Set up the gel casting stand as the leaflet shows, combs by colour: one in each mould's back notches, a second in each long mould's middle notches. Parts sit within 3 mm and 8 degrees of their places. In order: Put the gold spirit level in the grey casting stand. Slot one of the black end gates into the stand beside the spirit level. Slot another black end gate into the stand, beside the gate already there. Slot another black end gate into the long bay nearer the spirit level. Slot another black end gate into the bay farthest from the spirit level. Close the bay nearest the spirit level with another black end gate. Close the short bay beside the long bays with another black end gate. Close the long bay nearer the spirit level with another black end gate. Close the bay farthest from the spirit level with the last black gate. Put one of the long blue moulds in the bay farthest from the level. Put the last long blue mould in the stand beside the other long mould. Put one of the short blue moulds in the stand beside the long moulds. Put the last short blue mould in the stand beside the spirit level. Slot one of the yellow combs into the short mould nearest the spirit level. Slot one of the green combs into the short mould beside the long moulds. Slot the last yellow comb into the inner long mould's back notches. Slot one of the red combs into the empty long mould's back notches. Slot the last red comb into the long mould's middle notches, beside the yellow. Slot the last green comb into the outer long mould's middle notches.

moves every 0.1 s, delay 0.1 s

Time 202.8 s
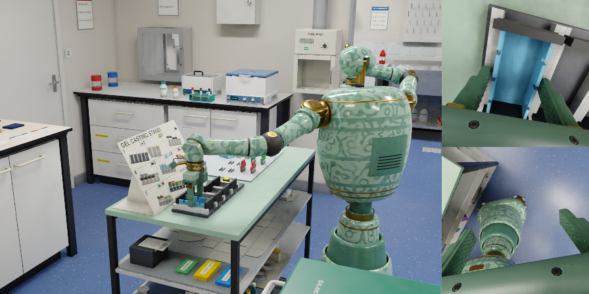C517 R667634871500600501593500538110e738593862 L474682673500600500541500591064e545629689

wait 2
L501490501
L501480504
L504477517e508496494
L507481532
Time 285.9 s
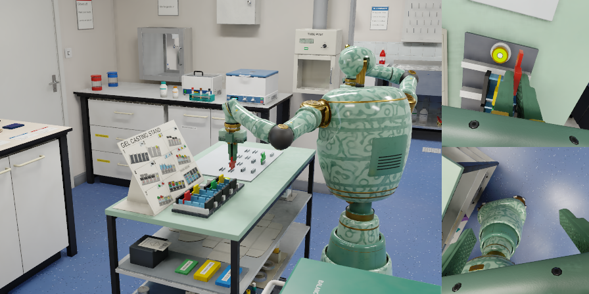C517 R667634871500600501593500538110e738593862 L508659733501600501591499459007e555621680

L470493451
L470493451
L471493451
L471495451
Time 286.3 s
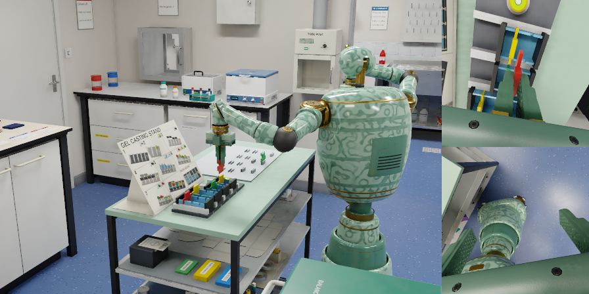C517 R667634871500600501593500538110e738593862 L495657712501600501591499459007e556622680

L471500452
L473508456498501501500
L480518468
L488525481
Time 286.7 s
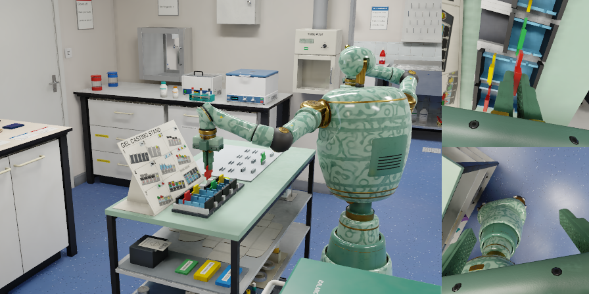C517 R667634871500600501593500538110e738593862 L484659693502600500591499458007e551625684

L495522491
L499516497
L500508499
hold
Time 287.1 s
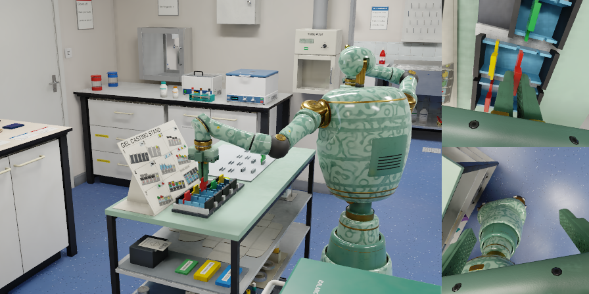C517 R667634871500600501593500538110e738593862 L482667690501600499591499458007e551631685

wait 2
L500500500
L499501500501499501500
L499503499
L499504499
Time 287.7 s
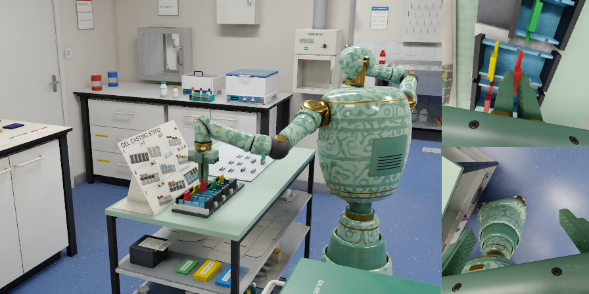C517 R667634871500600501593500538110e738593862 L481668690500600500591500459007e551631685

L500504500
L500504500
L501505500
L500505500
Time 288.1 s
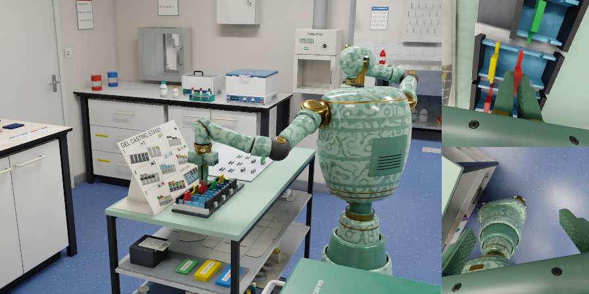C517 R667634871500600501593500538110e738593862 L481670690500600500591500459007e551633685

L500505500
L500504499
L501504499
L501505500e501507502
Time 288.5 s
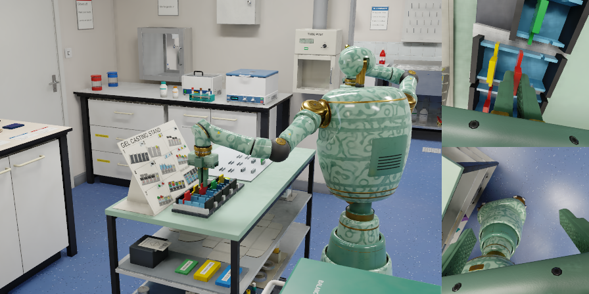C517 R667634871500600501593500538110e738593862 L481672690500600500591500459007e551634686

L500505500
L500505500
L500504500
L500504500
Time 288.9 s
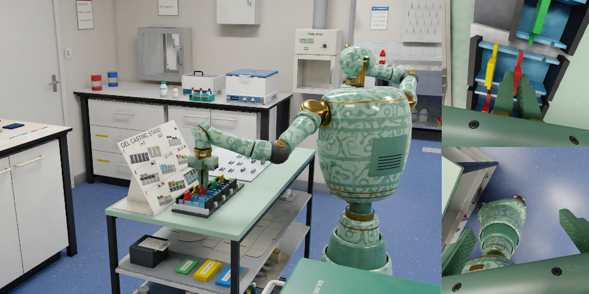C517 R667634871500600501593500538110e738593862 L481674690500600500591500459007e551636686

L500503499
hold
hold
L501500500
hold
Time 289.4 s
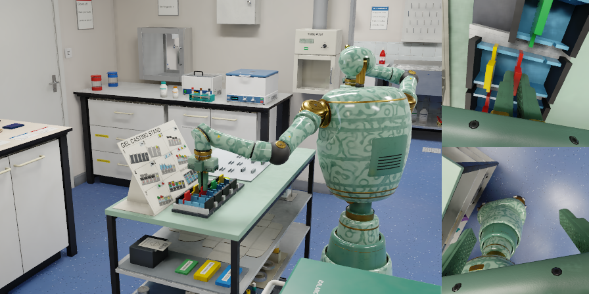C517 R667634871500600501593500538110e738593862 L481675690500600500591500459007e552637687

L500500500
hold
L500500500500500500516
hold
hold
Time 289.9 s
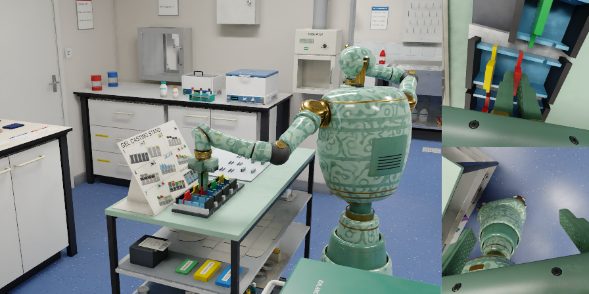C517 R667634871500600501593500538110e738593862 L481676690500600500591500459021e552637687

hold
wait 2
L500490500
L502481503
L508478515
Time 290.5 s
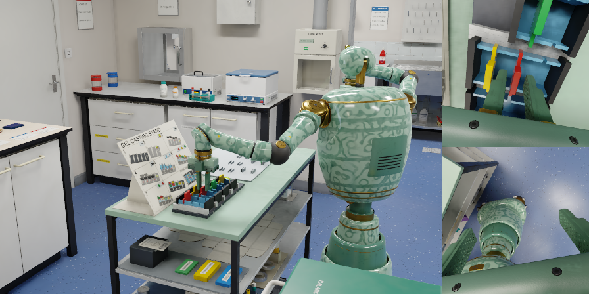C517 R667634871500600501593500538110e738593862 L481673690500600500591500459023e552634686

L515481529e509488491
L521488540e511491491
L524495547500500499507e508491493
L525499550e505491495
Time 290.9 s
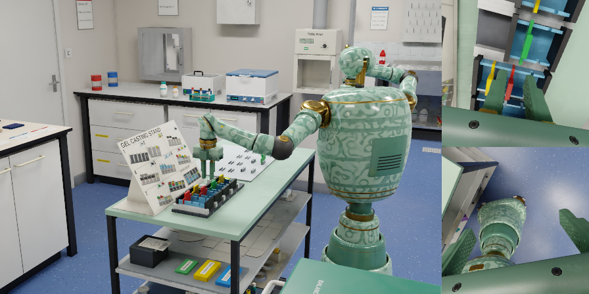C517 R667634871500600501593500538110e738593862 L488666703499600499591501459023e555629682

L526501551e501492497
L526500551e497492500
L526500552
L526500551
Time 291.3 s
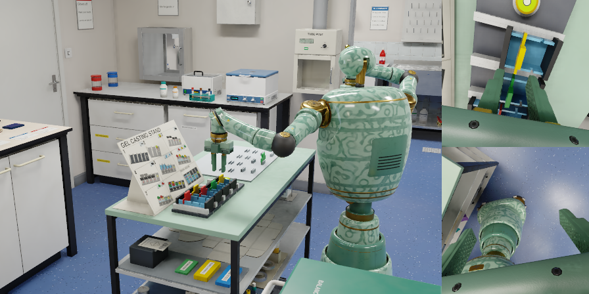C517 R667634871500600501593500538110e738593862 L499666724499600499591500459030e554625682

L526500550e485492508
L527500550
L527500551
L528500551e474491518
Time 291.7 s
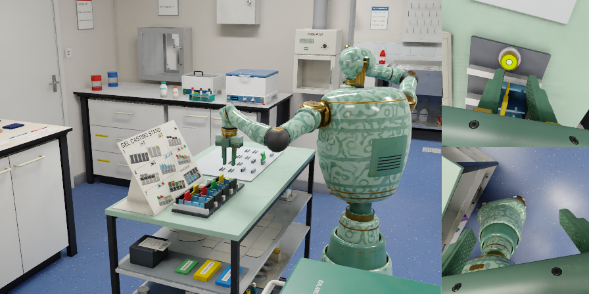C517 R667634871500600501593500538110e738594862 L510666746499600499591500459030e546620686

L528500549
L527499549
L528499549
L529500549
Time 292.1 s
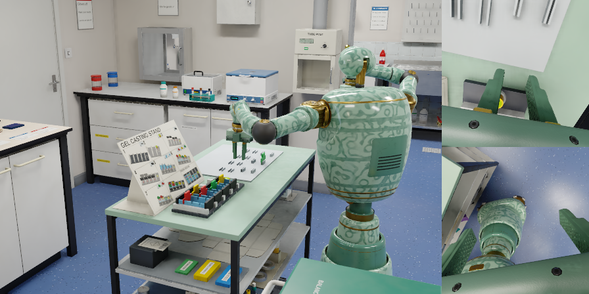C517 R667634871500600501593500538110e738593862 L521666766499600499591500459030e534616698

L530500549
L530499548
L531499548
L531499548
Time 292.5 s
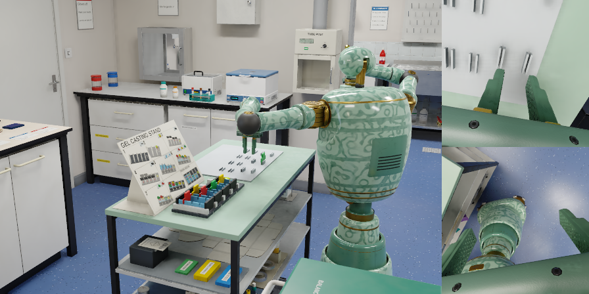C517 R667634871500600501593500538110e738593862 L534667787499600499591500459030e521613719

L531500547e481496560
L528503542e488494554
L524505535
L516510524
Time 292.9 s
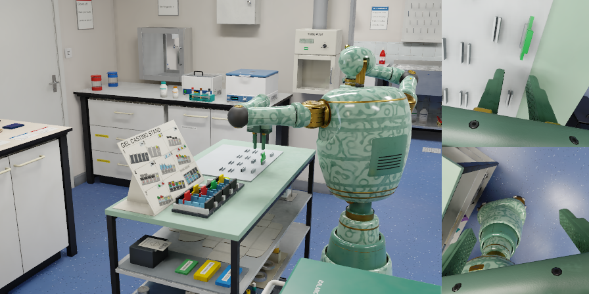C517 R667634871500600501593500538110e738593862 L546668805499600499591500459030e516612743

L508513513
L503509505
hold
hold
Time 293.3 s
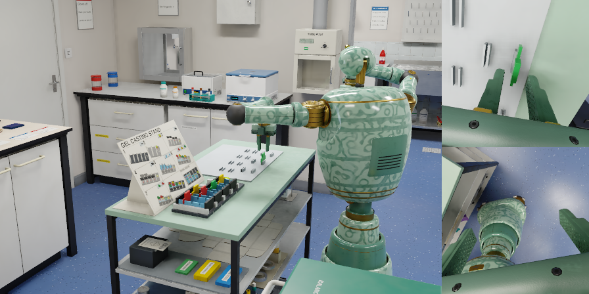C517 R667634871500600501593500538110e738593862 L550672810500600499591500459030e515613747

hold
L500503501
L500508500500500499500
L500513500
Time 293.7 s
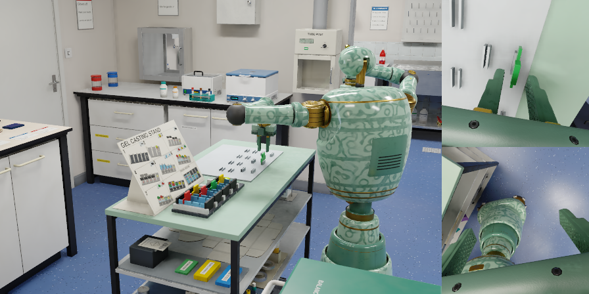C517 R667634871500600501593500538110e738593862 L550673810500600500591500459030e515613747

L500514500
L500511500
L500507500501500500500
hold
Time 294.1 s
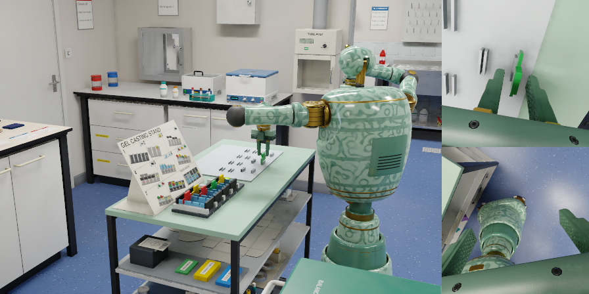C517 R667634871500600501593500538110e738593862 L550678811500600500591499459030e515615747

hold
L501499499
L501500499500500500470
hold
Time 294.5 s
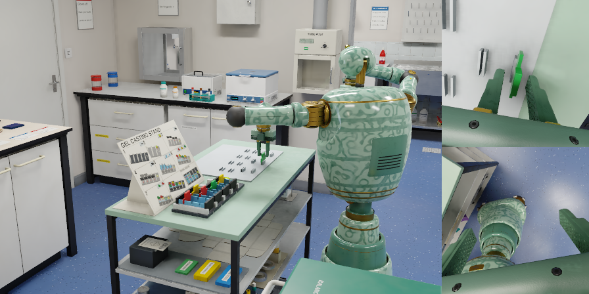C517 R667634871500600501593500538110e738593862 L550678810500600500591500459012e515615747

hold
hold
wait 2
L500490500
L499480498
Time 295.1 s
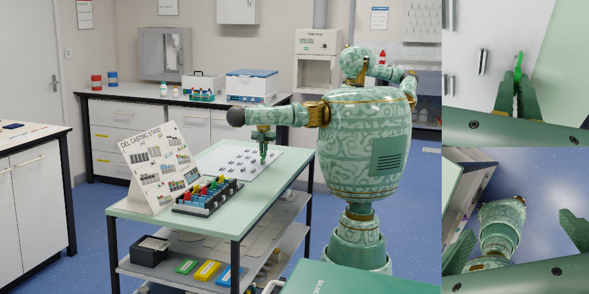C517 R667634871500600501593500538110e738593862 L550677810501600500591500459007e515615747

L495473491
L489471482
L480477471
L474486460
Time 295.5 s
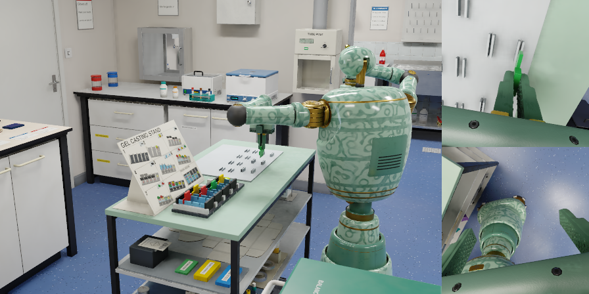C517 R667634871500600500593500538110e738593862 L545666803501600501591500459007e516612737

L470492454
L470495454
L471496454
L471496453e526508452
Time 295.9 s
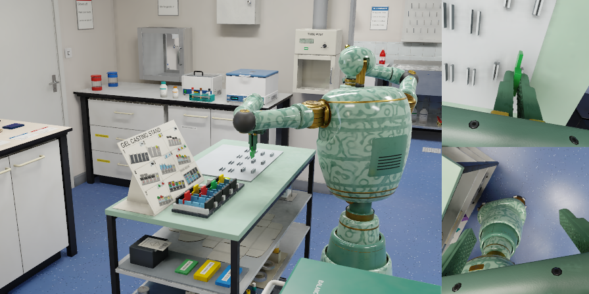C517 R667634871500600500593500538110e738593862 L533663784501600501591499459007e524614712

L471496453e528511457
L471496453
L472496452
L472496452499500501500
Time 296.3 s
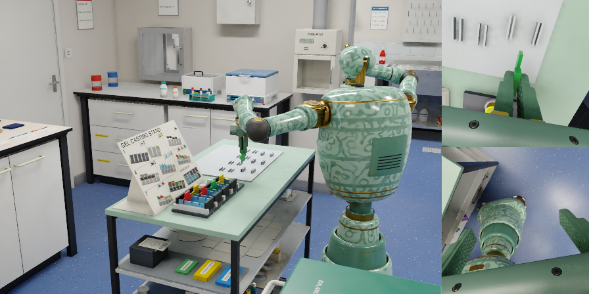C517 R667634871500600500593500538110e738593862 L520662765501600501591499459007e537618695

L473496452e528508474
L474496451e526510479
L474496451e524509482
L474496451e520507486
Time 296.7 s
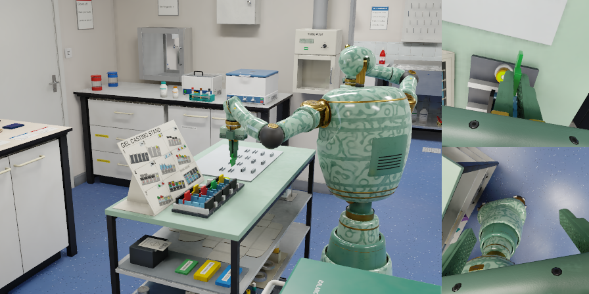C517 R667634871500600501593500538110e738593862 L509660744501600501591500459007e548622685

L475496451e516506490
L475496450e513507493
L476497450e511503494
L476496451499500501500e508498495
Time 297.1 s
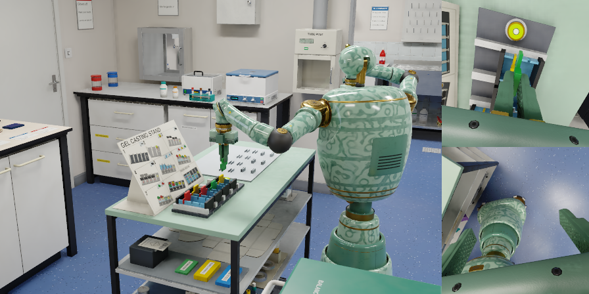C517 R667634871500600500593500538110e738593862 L499659724501600501591499459007e554624682

L476495450
L476495449
L476496450e497495501
L476496451e492496504
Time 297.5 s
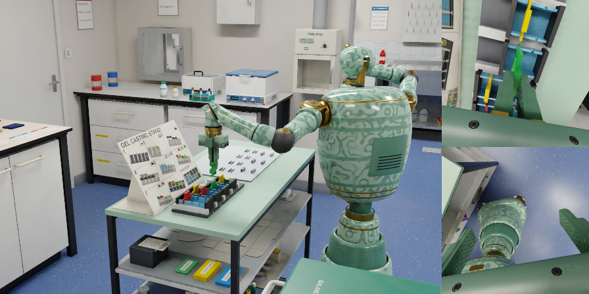C517 R667634870500600501593500538110e738593862 L489657703501600501591499459007e554623681

L476495450e490495506
L476496450e485494509
L477503451e482500513
L479511456e480507517
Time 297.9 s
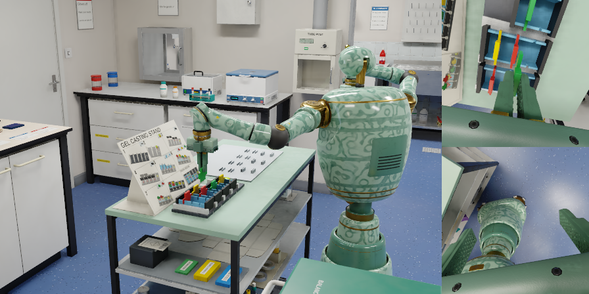C517 R667634871500600501593500538110e738593862 L479656682501600501591499459007e547621686

L485520468e484512514
Re500500500 L492526482498500501500e492515509
L497522491
L499515497
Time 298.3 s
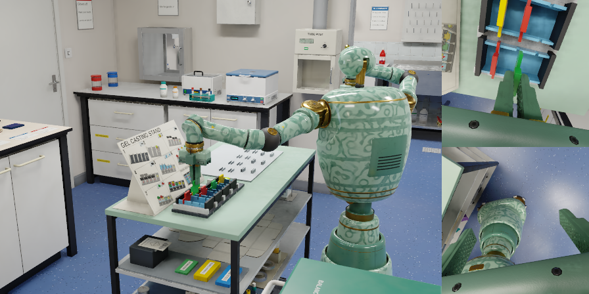C517 R667634871500600501593500538110e738593862 L474665673501600500591500459007e542626690

L500508499
hold
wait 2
L500500499
L500501498
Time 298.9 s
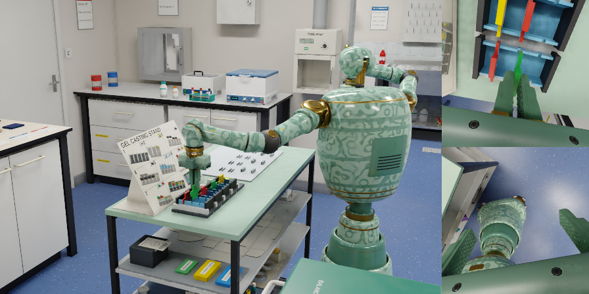C517 R667634871500600501593500538110e738593862 L474667673500600500591500459007e543627691

L500503498
L500504499
L500504500
L500504500
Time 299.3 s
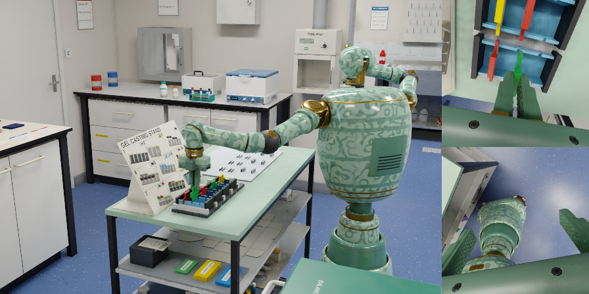C517 R667634871500600501593500538110e738593862 L474669673501600500591499459007e542628691

L500505500
L501505500
L501505500
L500504500
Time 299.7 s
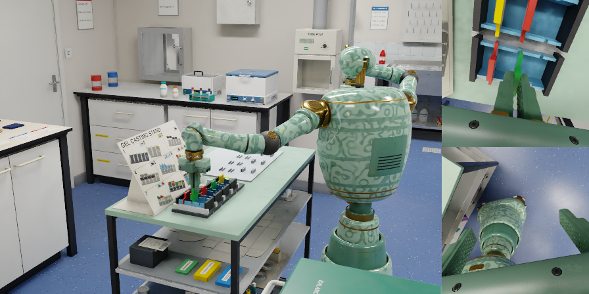C517 R667634871500600501593500538110e738593862 L474671673501600500591499459007e543629691

L500504500
L500504500
L500505500
L500505500
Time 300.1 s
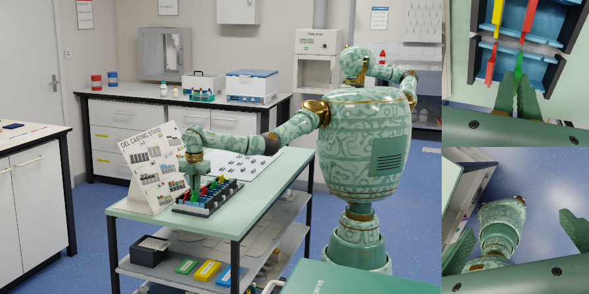C517 R667634871500600501593500538110e738593862 L474673673501600500591499459007e543630691

L500505499
L500505499
L500504499
hold
